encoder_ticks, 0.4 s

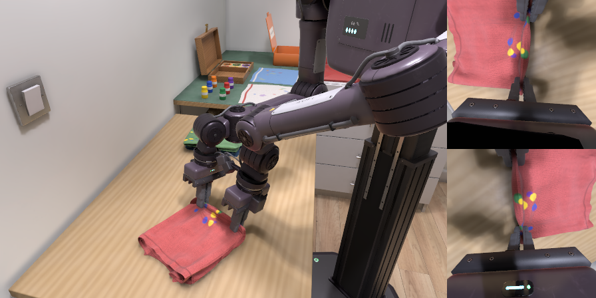R joints -4 -2 -9 97 15 -83 -111, 462 -165 37, 17 5 -99, 95 26 17, 6. L joints 75 6 -117 84 -51 -23 90, 430 -43 37, 20 -10 -97, -95 -26 -17, 7. Torso joints 844. Base. Camera 743 447 595, -43 -75 -51, -86 50 -1
1998,2021,1946,3156,2217,1102,780,6,2897,2116,719,3003,1464,1789,3073,7,844,0,0,2048

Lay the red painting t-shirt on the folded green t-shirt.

1999,2021,1946,3152,2215,1106,781,4,2894,2114,719,2999,1466,1789,3070,5,888,0,0,2048
